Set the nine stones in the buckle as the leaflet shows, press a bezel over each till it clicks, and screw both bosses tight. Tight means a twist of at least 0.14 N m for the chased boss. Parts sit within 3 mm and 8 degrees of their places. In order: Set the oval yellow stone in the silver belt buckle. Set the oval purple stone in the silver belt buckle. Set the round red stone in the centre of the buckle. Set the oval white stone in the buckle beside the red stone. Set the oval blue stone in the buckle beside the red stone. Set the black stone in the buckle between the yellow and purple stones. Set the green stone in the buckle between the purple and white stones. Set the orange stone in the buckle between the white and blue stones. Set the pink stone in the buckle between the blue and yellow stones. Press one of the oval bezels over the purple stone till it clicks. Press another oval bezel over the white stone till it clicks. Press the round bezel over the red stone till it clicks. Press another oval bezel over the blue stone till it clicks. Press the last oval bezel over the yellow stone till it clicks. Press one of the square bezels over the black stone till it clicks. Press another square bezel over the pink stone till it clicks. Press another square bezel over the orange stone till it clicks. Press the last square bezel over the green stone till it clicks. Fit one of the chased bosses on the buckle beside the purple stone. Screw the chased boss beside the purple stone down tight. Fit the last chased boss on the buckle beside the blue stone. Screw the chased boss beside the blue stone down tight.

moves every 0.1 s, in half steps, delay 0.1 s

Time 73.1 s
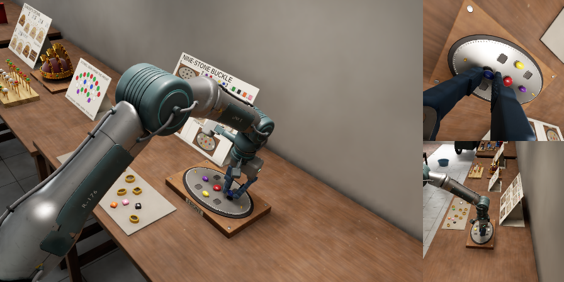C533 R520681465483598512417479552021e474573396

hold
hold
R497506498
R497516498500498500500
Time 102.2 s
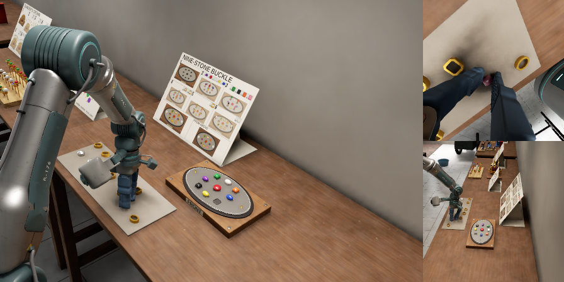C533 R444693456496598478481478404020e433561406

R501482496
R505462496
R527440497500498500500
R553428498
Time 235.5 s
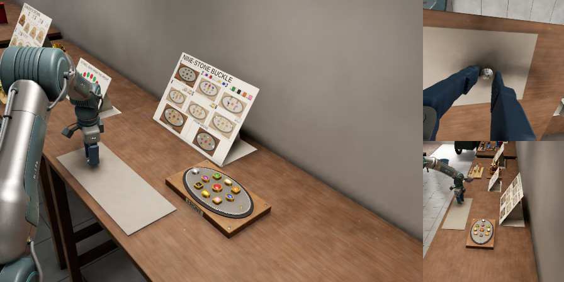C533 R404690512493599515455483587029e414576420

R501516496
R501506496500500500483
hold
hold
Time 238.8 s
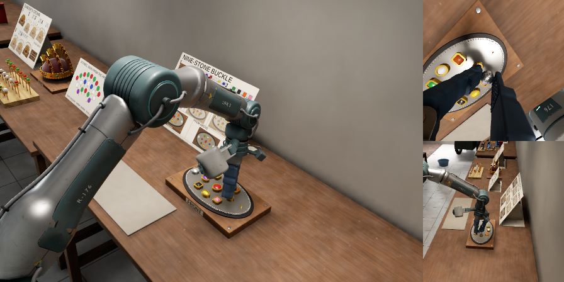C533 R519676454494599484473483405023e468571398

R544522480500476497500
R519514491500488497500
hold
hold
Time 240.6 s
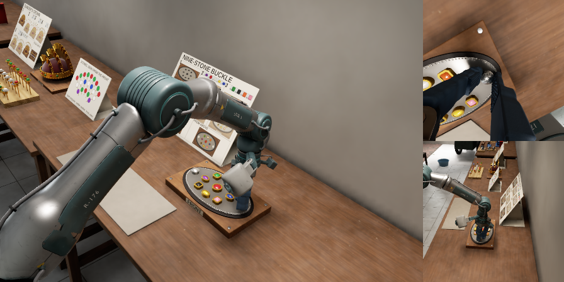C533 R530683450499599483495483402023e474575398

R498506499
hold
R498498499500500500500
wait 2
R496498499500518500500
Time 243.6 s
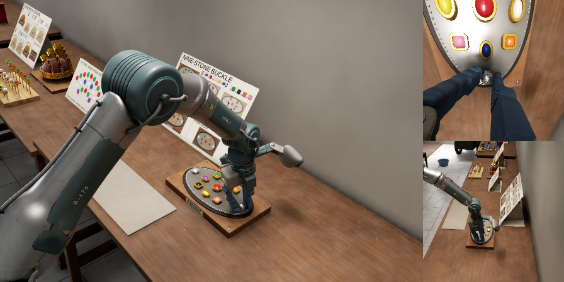C533 R533685454518598506593481532023e469566392

R496498492498556499500
R496498495500530500500
R497498498500512500500
hold
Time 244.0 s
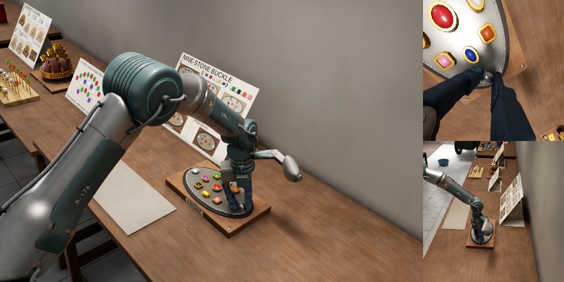C533 R533685453519598498598481490023e469568394

hold
R497500500499500502510
R497500500499500502506
hold
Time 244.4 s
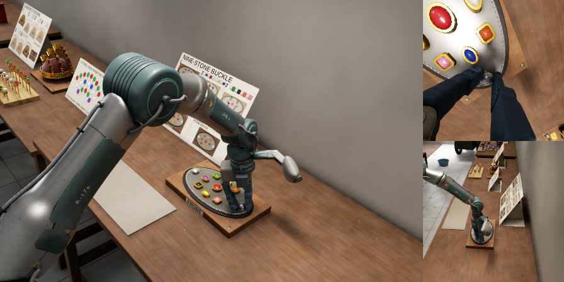C533 R533685452519598497597481488023e469568395

R496498499
R496498499500498500500
R499492502501486498500
R501484506503468500500
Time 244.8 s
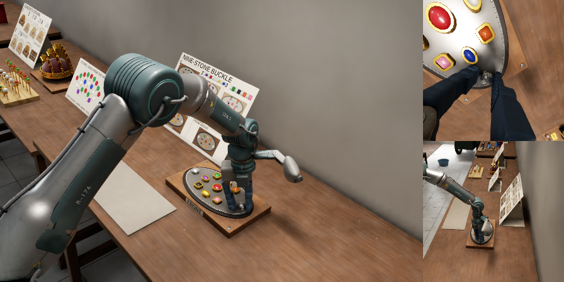C533 R533685453518598497598481488029e469568395

R499480509502442501500
R497482510500418503500
R495488511500402503500
R493492510500394503497
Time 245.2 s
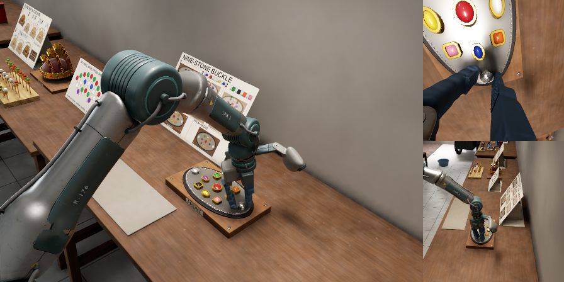C533 R533683454518598503597482518029e469566393

R490494507498390503500
R487496508498388503500
R485498507498388503500
R485498504499388502500
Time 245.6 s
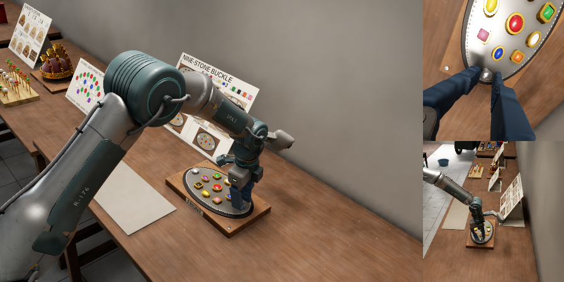C533 R532681456510599512557485581026e471566391

R486496500499390502500
R483496496497390500500
R485498494497390500500
R486498492497388500500
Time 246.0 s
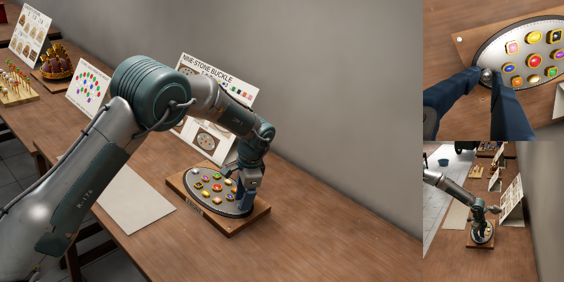C533 R529681457497599512471488595026e473568391

R488498489498390499500
R489496487498390496500
R492498487498390496500
R495498487497390498500
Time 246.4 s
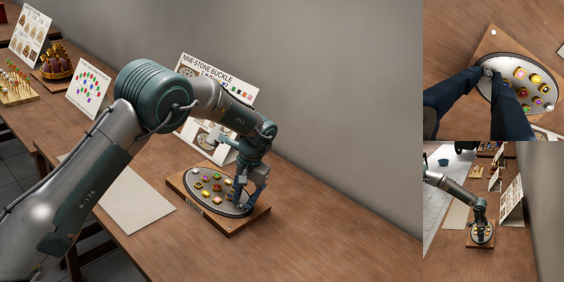C533 R527681455492599506416490554026e473570392

R499498484498390499500
R502498484500390497500
R503498485501390496500
R505498486501390496500
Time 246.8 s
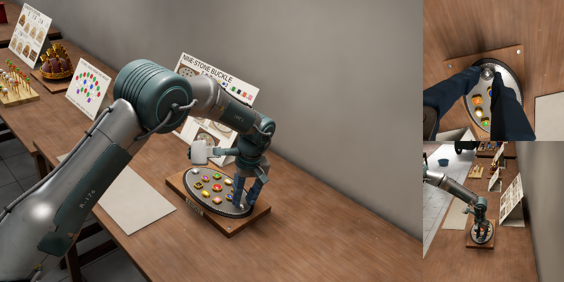C533 R527681452493600498406493467026e473570393

R507496490501390498500
R510496493501390498500
R512498494502390497500
R512500497504390498500
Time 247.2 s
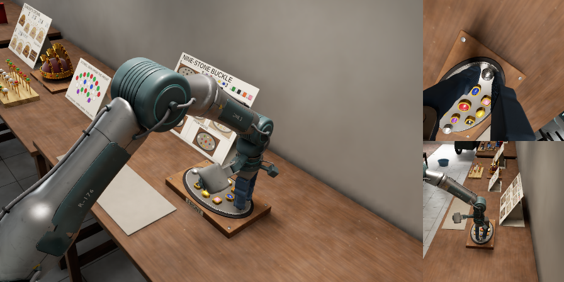C533 R528681450498600496458496409026e472569393

R511504498503396500500
R509510501503402500500
R505512503501422498500
R501510506501446498490
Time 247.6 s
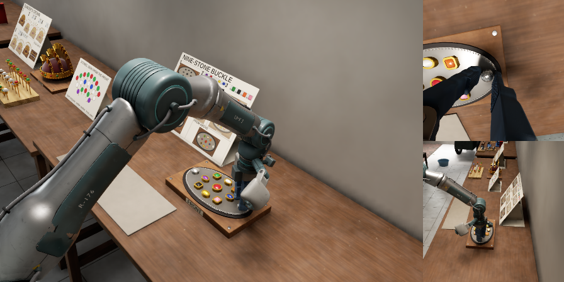C533 R531682450501600498525498403026e473570393

R499504504501472498500
R498502503500490500500
hold
hold
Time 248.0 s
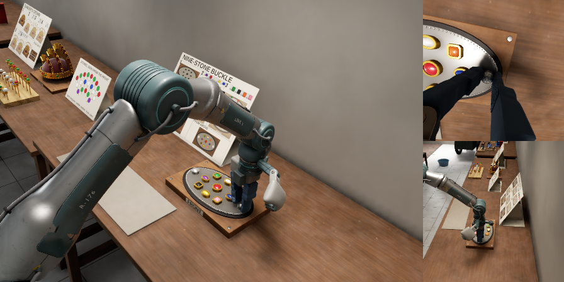C533 R532684451501600499557498418022e474571393

R496500502500516497494
R494502501500534497500
R492502501500560500500
R490502500500584500500
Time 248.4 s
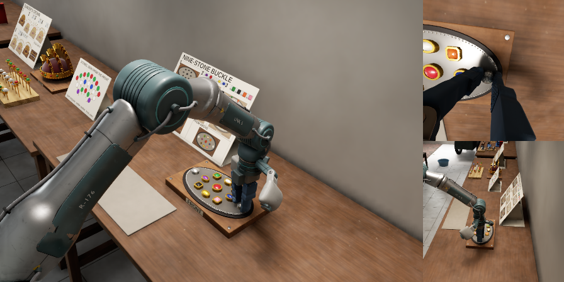C533 R531684451502600499548498412022e473570393

R487502501500600500500
R488502503500608500500
R488502506500612503500
R489502509500614503500
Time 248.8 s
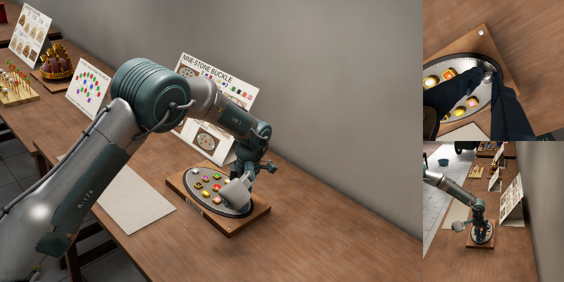C533 R530684450501600499493499400021e473570393

R490502510502614501500
R492502511502614501500
R493502513502612501500
R496504512502612501500
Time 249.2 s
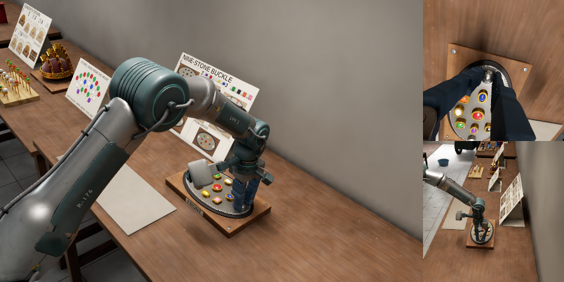C533 R527684451500600499417499445021e472570394

R501504513502614501500
R501504513502614501500
R503502512503612500500
R506502509503612500500
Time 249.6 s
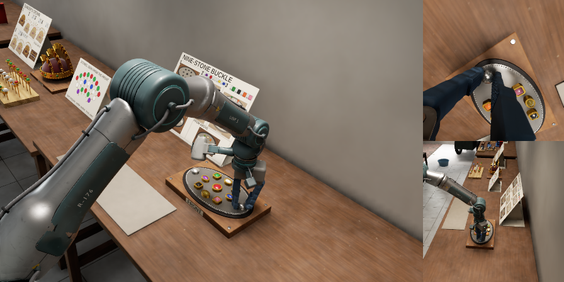C533 R527684454499600499403499523021e472571395

R509504509503612500500
R510504507503614500500
R509504504504614498500
R512504501504612498500
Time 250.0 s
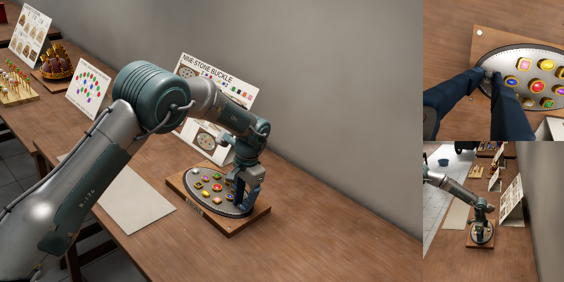C533 R528684456499600500449499586021e473572395

R511504498501612498500
R510504497501614498500
R509504494501614498500
R507504493501612498500
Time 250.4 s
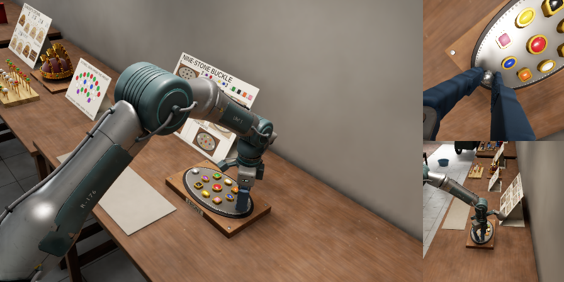C533 R531684456500600502527498596021e474572395

R507504490501612498500
R505504489500614497500
R501504488498614499500
R499504487498612499500
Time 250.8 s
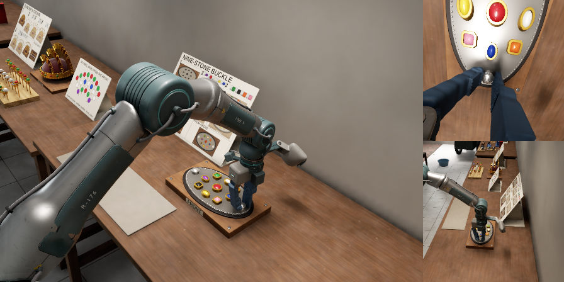C533 R533684455502600502588498547021e474572394

R498504489498608499500
R495504489498602499500
R496504492498582499500
R496504495498558499500
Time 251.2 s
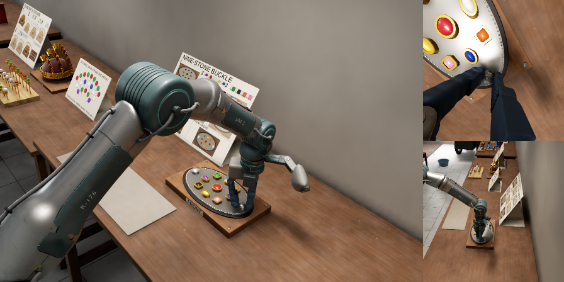C533 R533684452502600500596498472021e474571394

R497504498498532499500
hold
hold
R497504500500502500510
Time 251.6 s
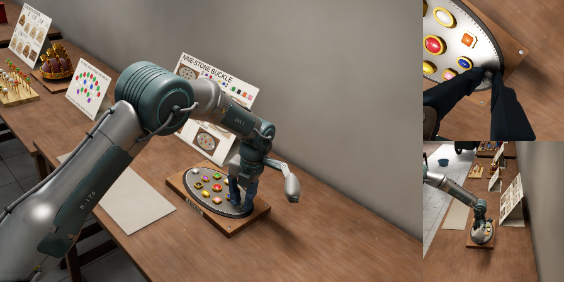C533 R533684452502600499585498448021e474571394

R497504500501502498505
hold
R496498499
R496496499500500500500
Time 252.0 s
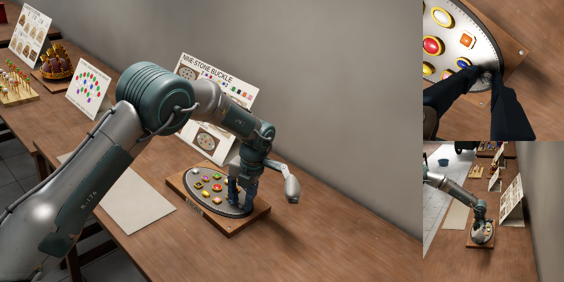C533 R533685452502600500585498448026e474571393

R498494499500488500500
R500490500500470500500
R502488504500442500500
R501490508500418500500
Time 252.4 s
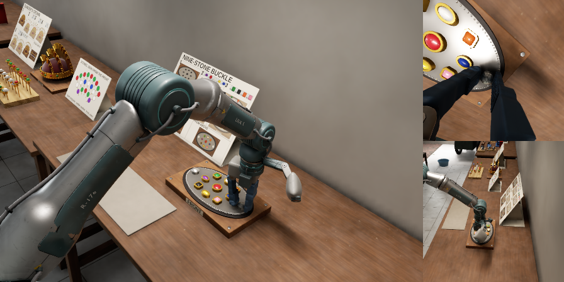C533 R533684452502600500590498457026e474571393

R500494510500402500500
R497496510501394498500
R495496511501390498500
R492496511501388498500
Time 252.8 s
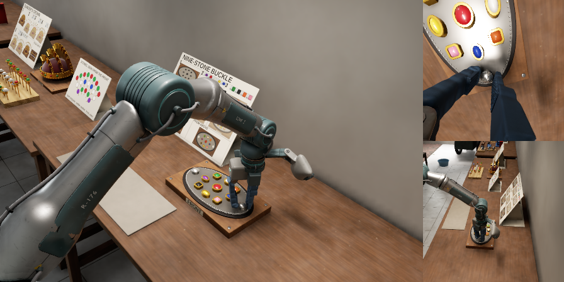C533 R533684454502600500599498512026e474572394

R490498510500388500500
R487498508500390500500
R487498505500390500500
R485496504502390501500
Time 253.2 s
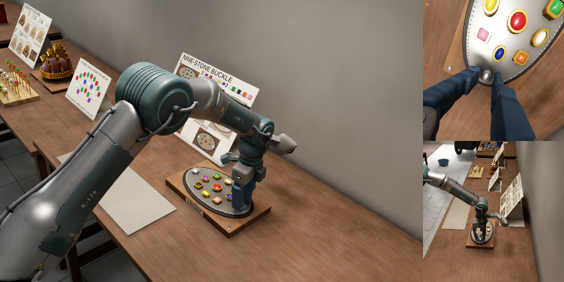C533 R532683456502600501559498581026e474572395

R484496501502390501500
R485498497500388500500
R485498494500388500500
R486498492500390500500
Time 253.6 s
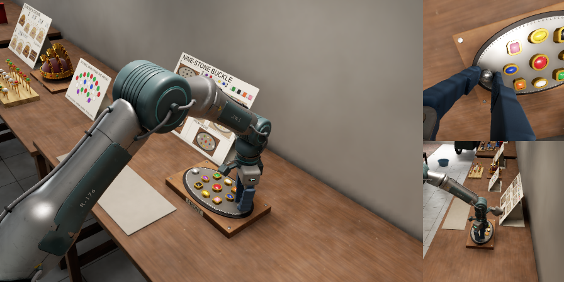C533 R529683457500600502472498596026e472571395

R488496489500390500500
R490498486499390502500
R493498485499390502500
R495498487499390502500
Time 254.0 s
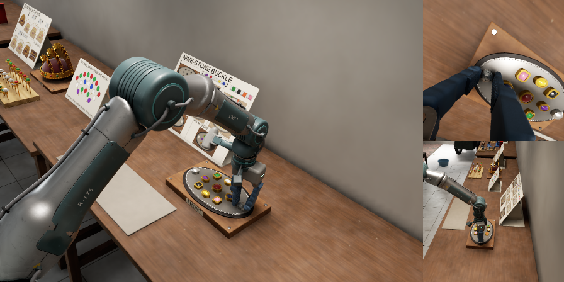C533 R527683455499600501411499546026e472570394

R498496486500388500500
R500498486500388500500
R503498485498390499500
R505498486497390500500
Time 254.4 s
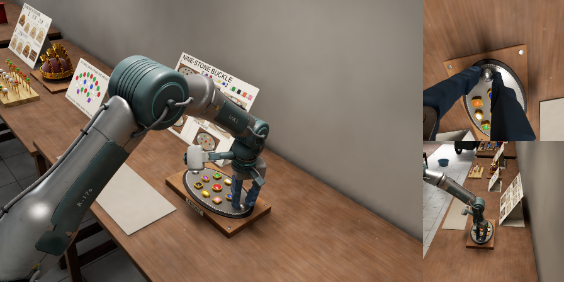C533 R527683452499600500405499467026e472569393

R507496490497390500500
R510498493500390500500
R512498494500390500500
R511498495498390499500
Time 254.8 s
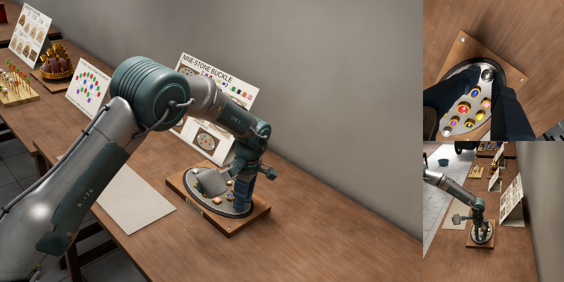C533 R528683450500600499458499409026e472569392

R511500498500394497500
R509502501500402497500
R508502503500422500500
R503502507500446500490
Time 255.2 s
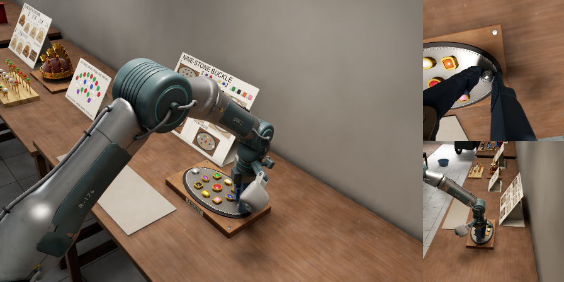C533 R531684450501600499533498406026e473570393

R499502504501472498500
R496500502501490498500
hold
hold
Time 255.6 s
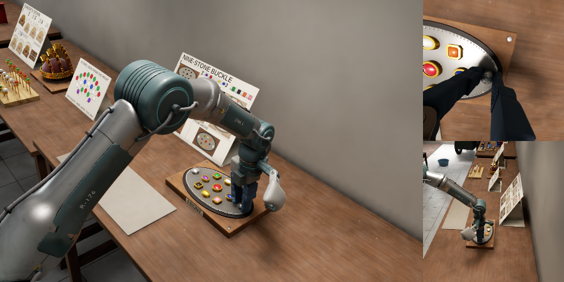C533 R532684451502600499556498417023e474570393

R494500501498514499500
R493502500498532499494
R490502497498560499500
R488502499500584500500
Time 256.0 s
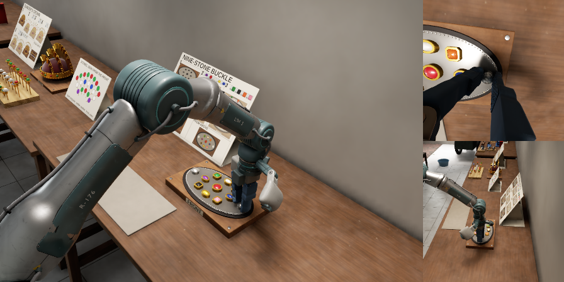C533 R532684451502600499548498412021e473570393

R486504500499600502500
R486504502499608502500
R487504505499612502500
R487504508502614501500
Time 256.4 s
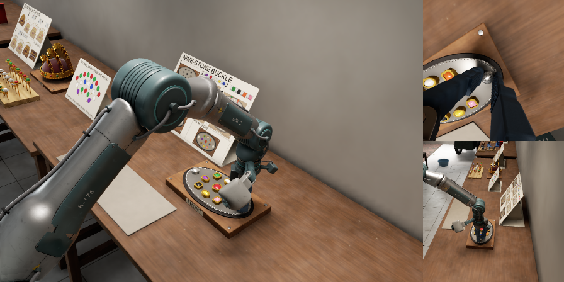C533 R530684450501600498493499400021e473570393

R489504509502614501500
R490504510502614501500
R493504513502612501500
R495504514502612501500
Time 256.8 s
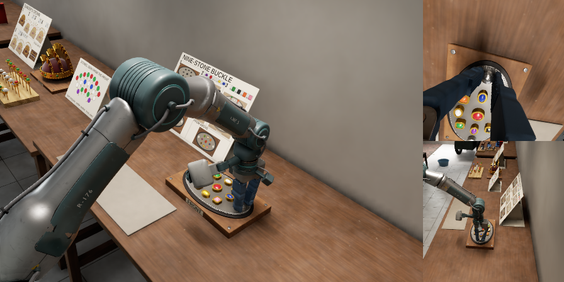C533 R528684451500600499422499437021e472570394

R498504513502612501500
R501504513502614501500
R503504512504614501500
R506504512503612500500
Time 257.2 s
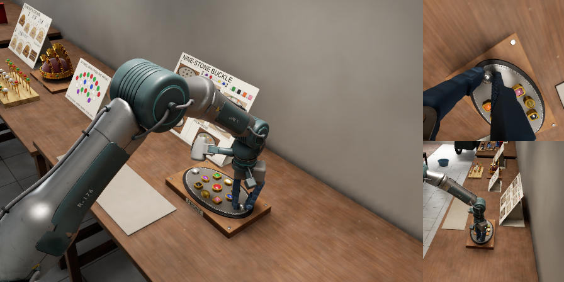C533 R527684454499600499403499523021e472571395

R509504509503612500500
R510504507503612500500
R511504505504612498500
R512504501501612498500
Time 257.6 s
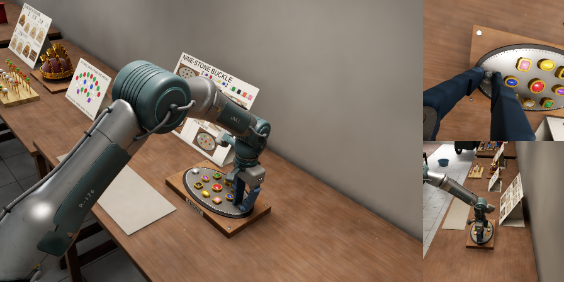C533 R528684456499600501449499586021e473572395

R511504498501614498500
R511504495501614498500
R510504493501612498500
R509504491501612498500
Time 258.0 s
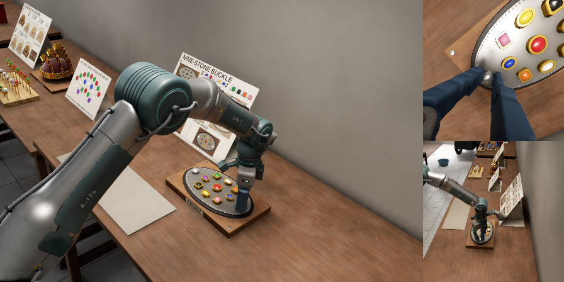C533 R530684456500600502527498596021e474572395

R507504490500614497500
R504504488500614497500
R502504487500614497500
R500504486500612500500
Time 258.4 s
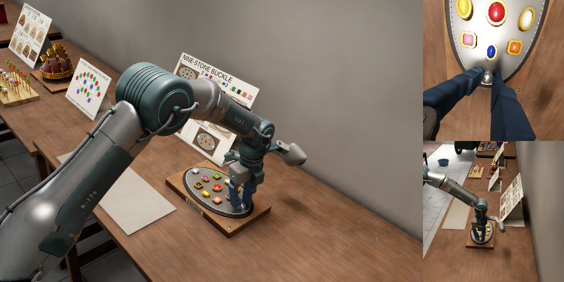C533 R532684455502600502588498547021e474572394

R498504486500608500500
R497504488498600499500
R495504489497580500500
R496504492497558500500
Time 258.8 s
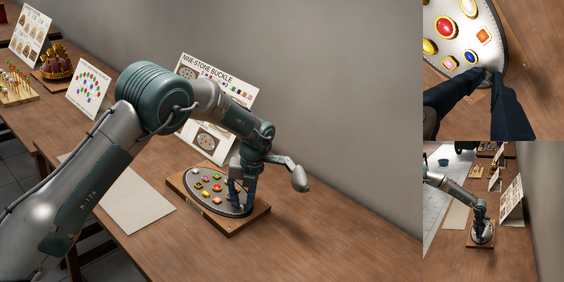C533 R533684453503600501596498472021e474571393

R496504495498532499500
R495504497498514499500
R497504498
hold
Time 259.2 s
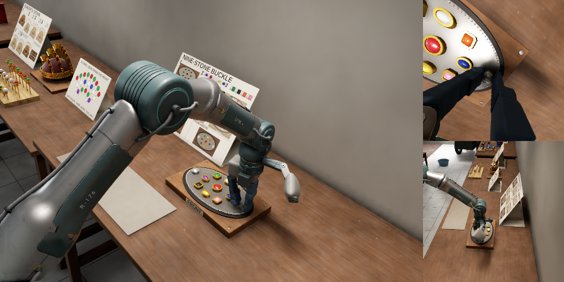C533 R533684452503600500585498448021e474571393

R497504498500500500510
R497504498500500500505
hold
hold
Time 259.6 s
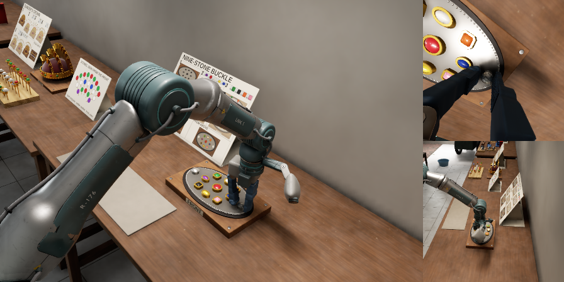C533 R533685452502600500585498448031e474571393

hold
R498494499500488500500
R502490501500468500500
R502490504500442500500
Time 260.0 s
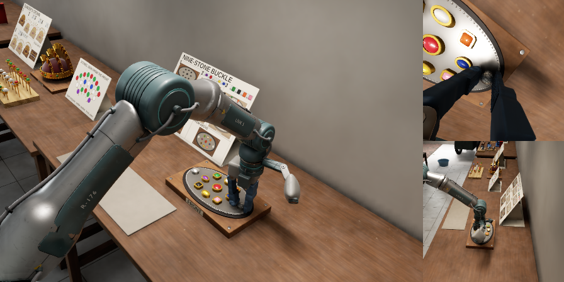C533 R533685452502600499587498450026e474571393

R501492508500418500500
R499494512501402498500
R498494513501394498500
R495496511500390500500
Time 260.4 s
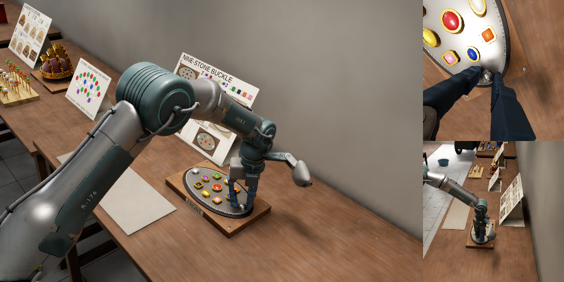C533 R533684453502600500600498493026e474572394

R493498510500388500500
R490498510501388498500
R487496508503390500500
R485496504502390501500
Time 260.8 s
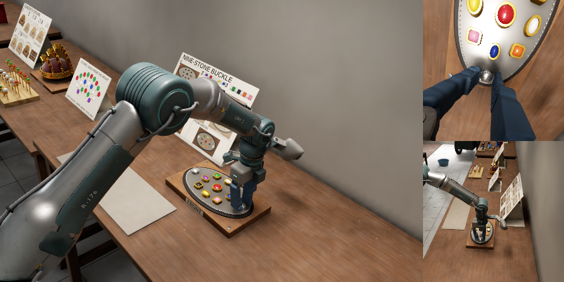C533 R532684456502600501567498574026e474572395

R486498502500390500500
R484498501500390500500
R484498498500390500500
R485496494500388500500
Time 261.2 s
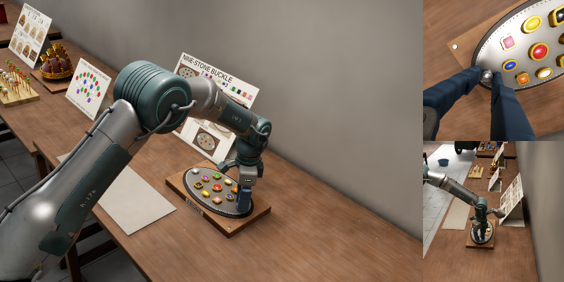C533 R530684457501600502493498600026e473571395

R487498491499388502500
R488498489499390502500
R491498489499390502500
R493496485500390500500
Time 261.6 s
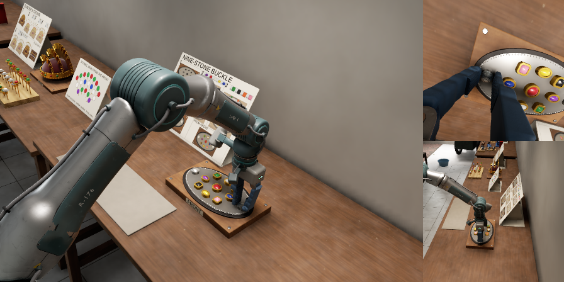C533 R527684455499600501423499563026e472570394

R496498485500390500500
R499498484499390502500
R500498486499388502500
R502498487499388502500
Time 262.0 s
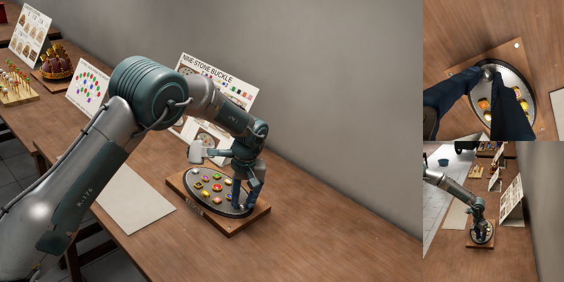C533 R526684453499600500401499488026e472569393

R504496488498390499500
R507496490498390499500
R509498491498390499500
R512500494500390500500
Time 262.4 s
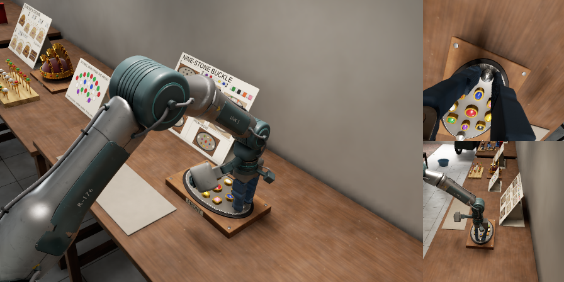C533 R528684451500600499441499420026e472569393

R512498497500390500500
R511500498498394499500
R510502500500402497500
R507502505501422498500
